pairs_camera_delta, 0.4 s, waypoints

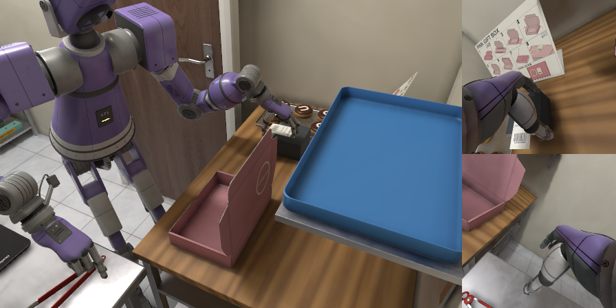R -321 247 782, 4 78 62, 89 25 -38, 58, tips 15 -3 125, 15 97 125, 6 43 74, -10 40 66. L 165 -71 1215, 4 79 62, -99 -6 15, 85, tips 15 3 124, 23 -97 125, 7 -97 125, -10 -40 66. Base. Camera 818, -4 -79 -62

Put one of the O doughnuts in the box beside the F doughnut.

R: rotation rx=+0.0 ry=+0.0 rz=+0.1 grip=-1 thumb thumb_x=+0 thumb_y=+1 thumb_z=+0 index index_x=+0 index_y=-1 index_z=+0 middle middle_x=+0 middle_y=+0 middle_z=+0 ring ring_x=+0 ring_y=+0 ring_z=-1 | L: position x=+118 y=-66 z=+77 rotation rx=+0.4 ry=+12.3 rz=+9.3 grip=+1 thumb thumb_x=+0 thumb_y=+0 thumb_z=+0 index index_x=+0 index_y=+0 index_z=+0 middle middle_x=+0 middle_y=+0 middle_z=+0 ring ring_x=+0 ring_y=+0 ring_z=+0 | base forward=+0 left=+0 turn_left=+0.0
